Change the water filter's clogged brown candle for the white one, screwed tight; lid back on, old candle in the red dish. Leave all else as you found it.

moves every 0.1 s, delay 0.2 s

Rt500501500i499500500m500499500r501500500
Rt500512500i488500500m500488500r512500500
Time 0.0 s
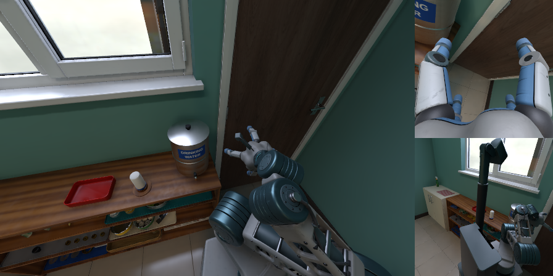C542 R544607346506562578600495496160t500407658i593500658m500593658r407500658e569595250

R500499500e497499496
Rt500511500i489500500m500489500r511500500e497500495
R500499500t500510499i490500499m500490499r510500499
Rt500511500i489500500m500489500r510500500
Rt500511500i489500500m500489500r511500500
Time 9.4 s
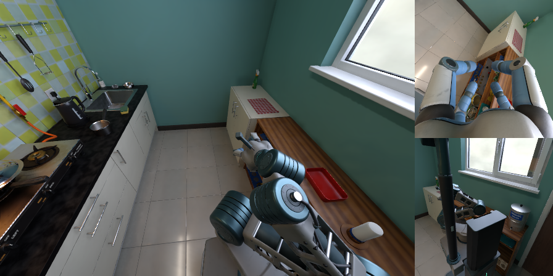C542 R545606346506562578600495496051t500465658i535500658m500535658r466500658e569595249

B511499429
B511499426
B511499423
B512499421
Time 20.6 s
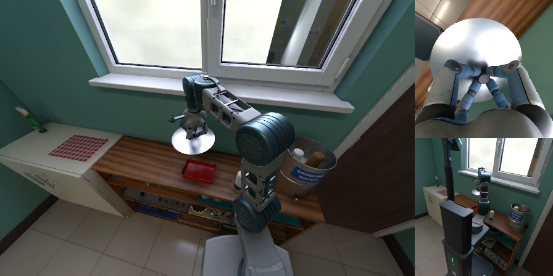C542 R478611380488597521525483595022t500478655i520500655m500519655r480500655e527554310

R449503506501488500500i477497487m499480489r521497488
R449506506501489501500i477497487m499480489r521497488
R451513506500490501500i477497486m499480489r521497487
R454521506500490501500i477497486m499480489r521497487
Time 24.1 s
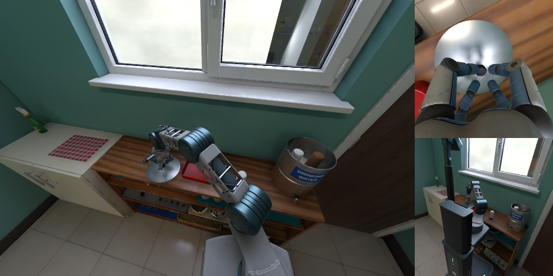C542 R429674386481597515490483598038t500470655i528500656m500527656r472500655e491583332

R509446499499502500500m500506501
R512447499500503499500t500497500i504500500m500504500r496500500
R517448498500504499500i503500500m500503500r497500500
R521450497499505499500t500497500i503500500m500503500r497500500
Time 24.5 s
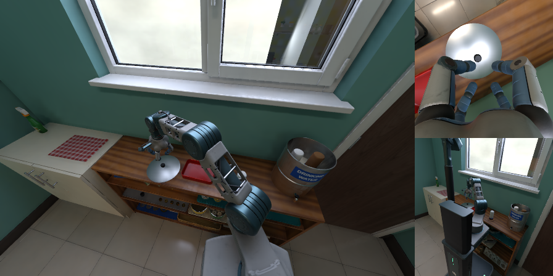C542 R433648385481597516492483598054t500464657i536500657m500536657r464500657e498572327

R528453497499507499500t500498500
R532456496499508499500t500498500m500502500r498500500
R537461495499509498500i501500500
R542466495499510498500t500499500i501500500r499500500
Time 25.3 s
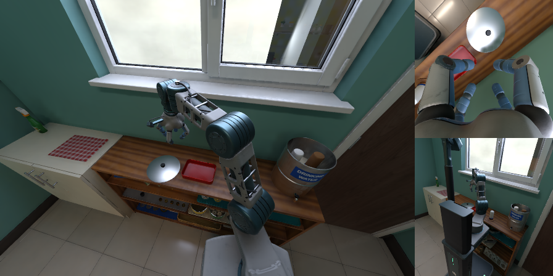C542 R464614381488598518517484597061t500460657i540500657m500540657r460500657e518557315

R554492493499513498500
R555495493500513498500
R555498493500513498500e530495482
R555501493500514498500e529497483
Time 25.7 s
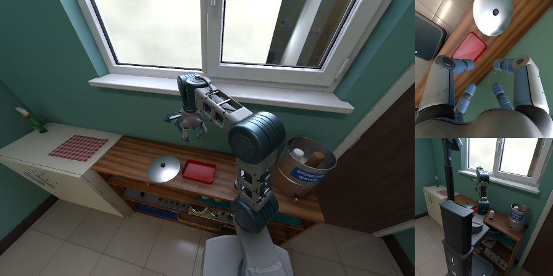C542 R484610378492598519532484593061t500460657i540500657m500540657r460500657e528554308

R556502494500514499500
R555501493501513499500
R555501493501513498500
R554502493500513498500
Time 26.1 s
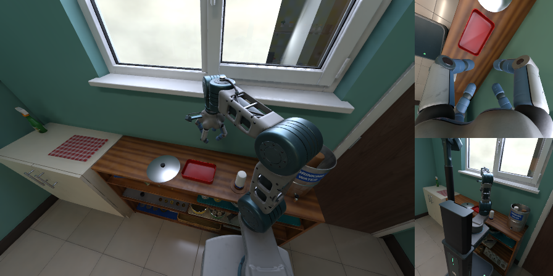C542 R511610375498598522552483583061t500460657i540500657m500540657r460500657e544552297

R554502493501513499500
R555501493501513499500
R555501492501513499500
R553502493501513499500
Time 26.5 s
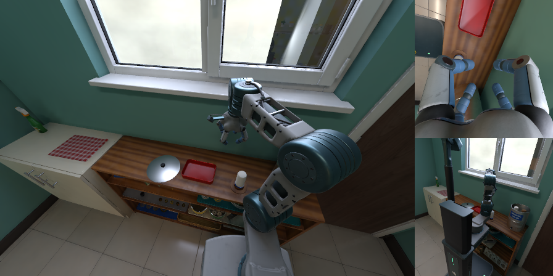C542 R534610372503597523567481571061t500460657i540500657m500540657r460500657e552552289

R553501493502513499500
R554500493502513499500
R554501493502513499500
R554501493503513499500
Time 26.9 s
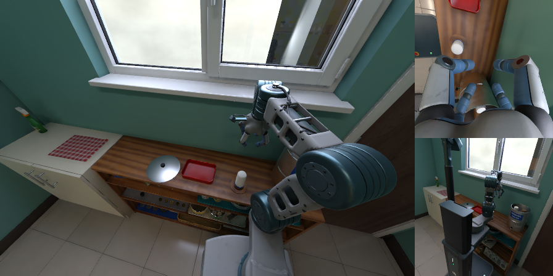C542 R558611368509597524580479557061t500460657i540500657m500540657r460500657e558553282

R554501493503513499500
R554501493503513499500
R554501493503513499500
R554501493503513500500
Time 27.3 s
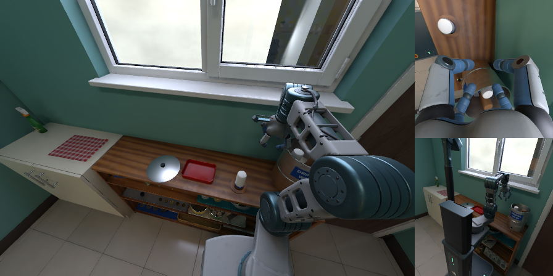C542 R579611366514596526588476541061t500460657i540500657m500540657r460500657e561553279

R554501492504512500500
R554501492504512499500e513499499
R549500493504512499500
R544500495503511500500
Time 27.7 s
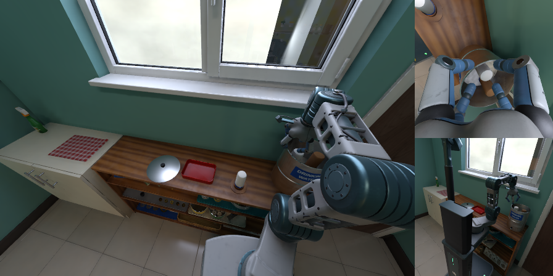C542 R605611362520594528594474520061t500460657i540500657m500540657r460500657e566553277

R535500495503508500500
R527500496503506500500
R516500497
hold
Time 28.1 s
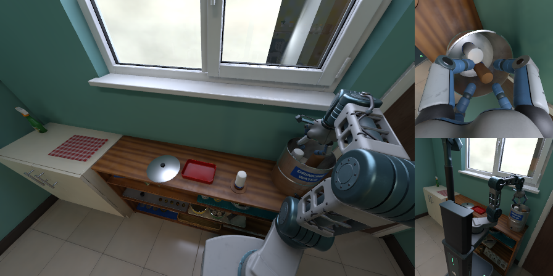C542 R620611360523593529596474508061t500460657i540500657m500540657r460500657e570552278

R500500501
hold
hold
R502502500498499500500
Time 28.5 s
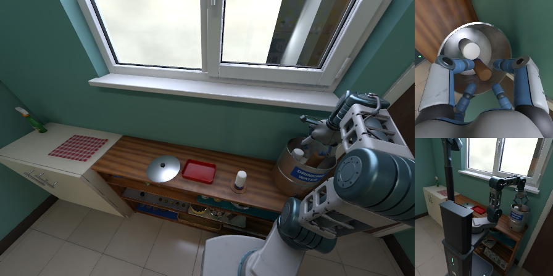C542 R623611359523593529596474506061t500460657i540500657m500540657r460500657e571552279

R505504500496496501500
R508507501493493502500
R511508501492491503500
R513510501491489504500
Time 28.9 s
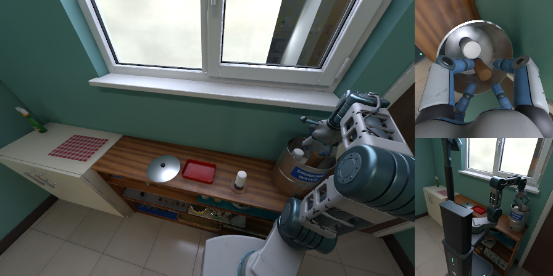C542 R625613359520595525596476513061t500460657i540500657m500540657r460500657e573552282

R515511501489487504500t500499500
R516512501489487505500t500500501
R515513502490487506500
R514512501491487506500t500501500
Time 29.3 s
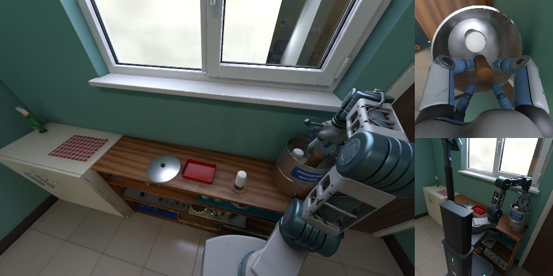C542 R631618359510599513593486533061t500460657i540500657m500540657r460500657e582553292

R513511500492488505500i499500500m500499500r501500500
R510514501494492504500
R506517501496495503500t500501500
R503516500498497501500t500503499i496500499m500496499r504500499
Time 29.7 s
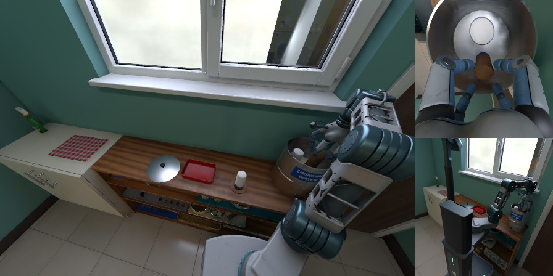C542 R636623360501600502587498549060t500461657i539500657m500539657r461500657e591557301

R501514500t500501500i499500500m500499500r501500500
R499509500
Ri501500501r499500501
hold
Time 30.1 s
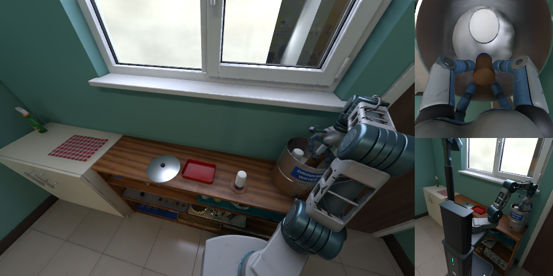C542 R637629360500600500585500552057t500462657i538500657m500538657r463500657e593558303

Rt500503500i498500500m500497500r503500500
Rt500505500i495500500m500496500r505500500
Rm500496500r505500500
Rt500505500i495500500m500496500r505500500
Rt500504500i495500500m500496500r505500500
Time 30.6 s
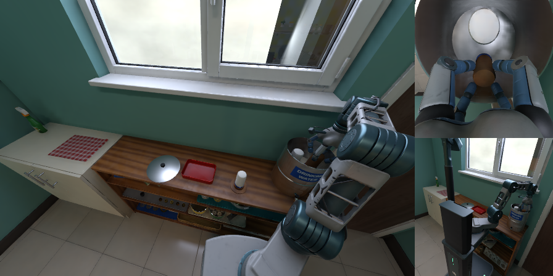C542 R637629360500600500586500552053t500464657i537500657m500536657r464500657e593558303

Rt500505500i495500500m500496500r505500500
Rt500502499i496500499m500497499r504500499
Rt500510495i483500493m500483493r517500492
Rt500519491i471500486m500471486r530500485
Rt500522489i466500481m500466482r534500481
Rt500521490i467500482m500467483
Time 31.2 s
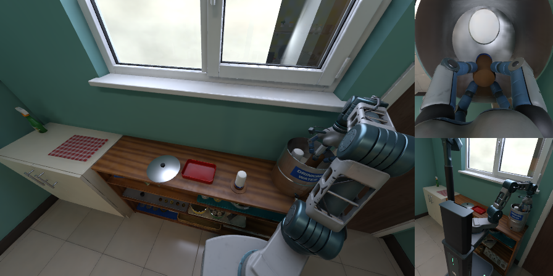C542 R637629360500600500586500552044t500469657i531500657m500532657r469500657e593558303

hold
Rt500520491i468500483
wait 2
R500499500500480500500
R500499500500459500500
R500499500500450500500
R500499500500450500500
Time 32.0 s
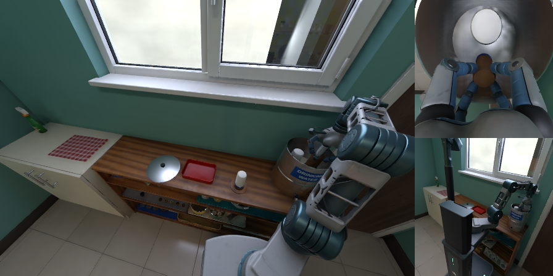C542 R637630359500600500579500561042t500470656i530500657m500531657r469500657e593558302

R500499501500450500500
R500499501500450500500
R500499501500451500500
R500499501500451500500
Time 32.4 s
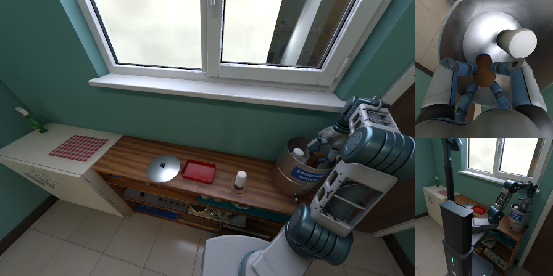C542 R637629360500600500517500599042t500470656i530500657m500531657r469500657e595558301

R499499500500450500500e506503496
R499499500500450499500
R499499500500451499500
R499499500500451500500
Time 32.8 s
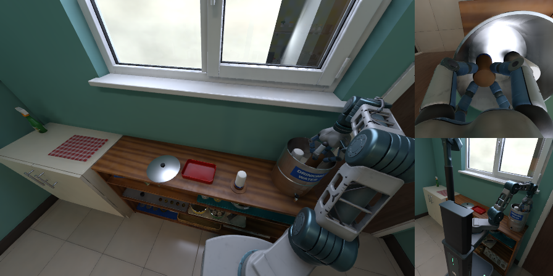C542 R637629360500600500438500578042t500470656i530500657m500531657r469500657e597559299

R499499500500450500500
R499499500500450500500
R499499500500451500500
R499499500500451499500
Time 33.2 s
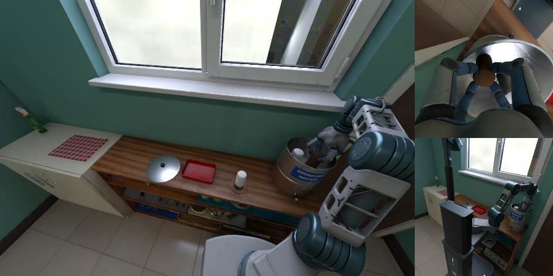C542 R637629360500600500401500516042t500470656i530500657m500531657r469500657e599560298

R498499499500451499500
R499499499500454500500t500515494i475500488m500475489r526500488
R499499499500468500500t500505498i491500497m500491497r509500497
R499499499500485500500t500499500i501500500m500501500r499500500
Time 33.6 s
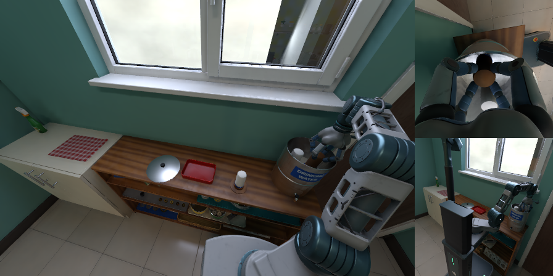C542 R637629360500600500416500446042t500470656i530500657m500531657r469500657e600561298

R499499499500495500500t500497500i503500500m500503500r497500500
hold
hold
hold
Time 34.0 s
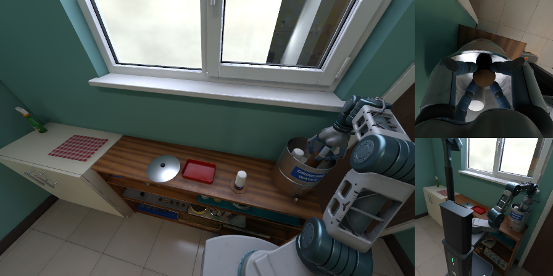C542 R637629360500600500431500428048t500467657i533500657m500534657r467500657e600561298

R500497500500509500500
R500494500500519500500
R500495500500534500500i501500500r499500500e500499499
R500498500500548500500t500499500i502500500m500501500r498500500
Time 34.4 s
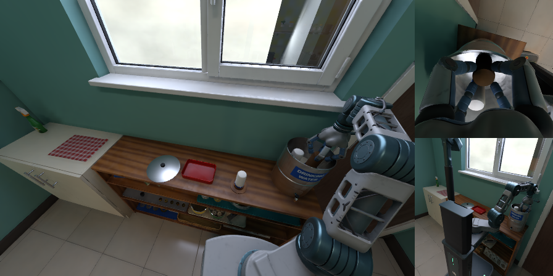C542 R637628360500600500427500432049t500466656i534500657m500535657r466500657e600561298

R501500499500554500500t500498501
R500500500500556500500
R499500500500556500500t500498501i501500500
R500500500500555501500
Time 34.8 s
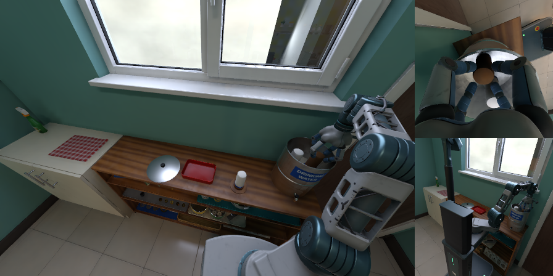C542 R637627360500600500400500500051t500465657i535500657m500535657r464500657e599560298

R500500500500555501500m500501500
R500500500500556500500
R500500500500556500500
R500500500500555500500
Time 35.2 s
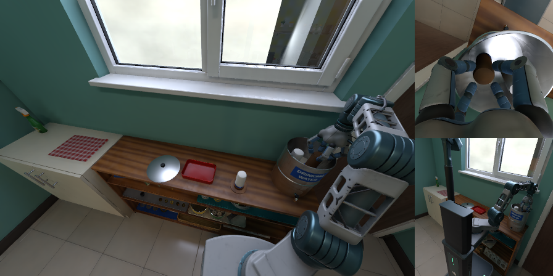C542 R637627360500600500425500567053t500464657i536500657m500536657r464500657e598559299

R500500500500555500500
R500499500500555500500e498500502
R500499500500556501500
R501500500500556501500
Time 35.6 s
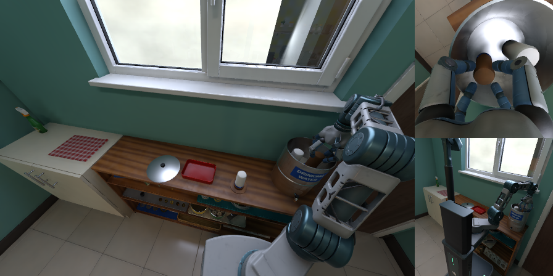C542 R637627360500600500500500600053t500464657i536500657m500536657r464500657e595558301

R500500501500555500500
R499500500500555500500
R500500499500555500500
R500500500500555500500
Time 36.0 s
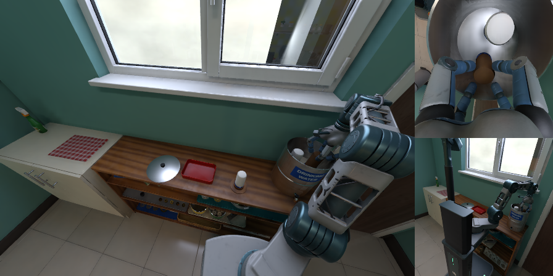C542 R637627360500600500581500559053t500464657i536500657m500536657r464500657e593557302

R499500500500556500500
R500501500500556500500
R500501500500555500500
R500501500500555500500
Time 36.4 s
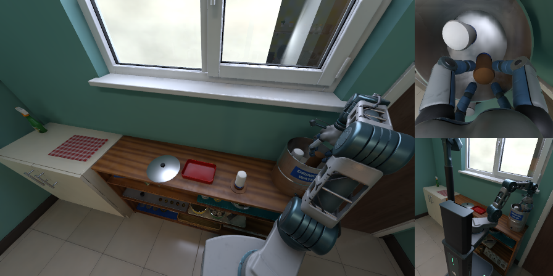C542 R637627360500600500600500490053t500464657i536500657m500536657r464500657e591557304

R500501500500555500500
R500501500500553500500e497500503
R500503500500541500500
R500505499500526500500t500505500i496500500m500496500r505500500
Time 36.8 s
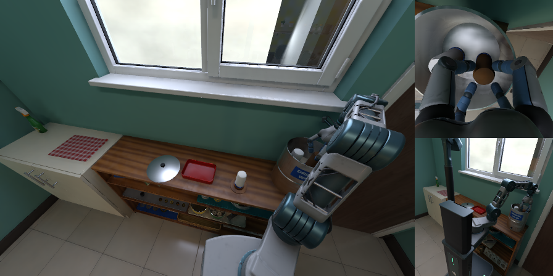C542 R637628360500600500560500420053t500464657i536500657m500536657r464500657e588557307

R500504500
R500501501500500500500t500505500i496500500
R500500500500495500500t500499500i496500500m500496500r501500500
R500500500500490500500t500499500i501500500r499500500
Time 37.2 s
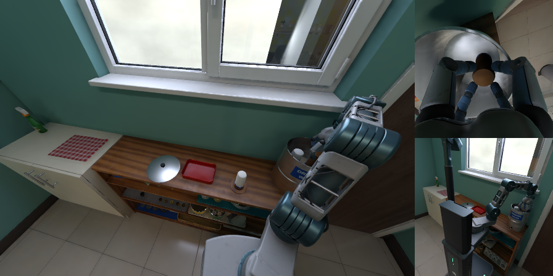C542 R637629359500600500521500402048t500467658i534500657m500534657r467500657e587557307

R500500500500474500500i501500500m500499501
R500500500500456500500t500510497i487500495m500489496r514500495
R500500500500448500500t500519493i474500489m500476489r527500489
R500500500500447500500t500525489i465500482m500466482r535500482
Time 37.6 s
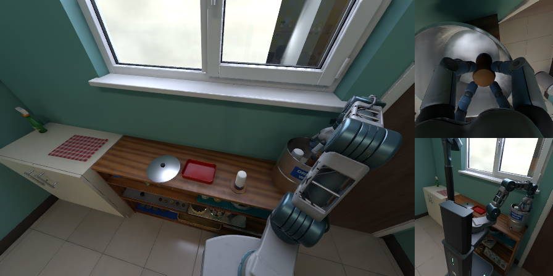C542 R637629360500600500548500412046t500467658i534500657m500532658r467500658e588557307

R500499500500447500500t500523489
R500499500500447500500
R500499500500447500500
R500499500500447500500
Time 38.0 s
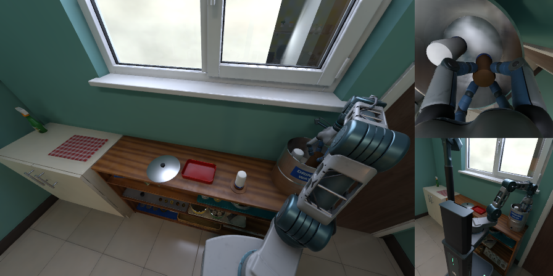C542 R637629360500600500596500473042t500469657i531500657m500530657r470500657e590557305

R500499500500447500500e508501493
R500499500500447500500
R500499500500447500500
R499499500500448500500
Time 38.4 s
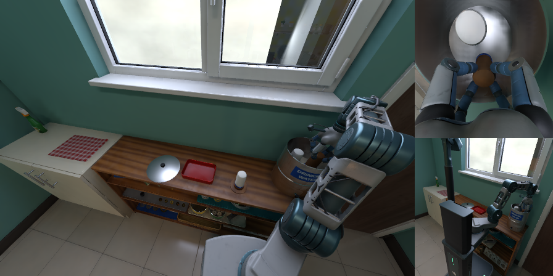C542 R637629360500600500586500550042t500469657i531500657m500530657r470500657e593558302

R499499500500447500500
R499499500500447500500
R499499499500447500500
R499499499500447500500
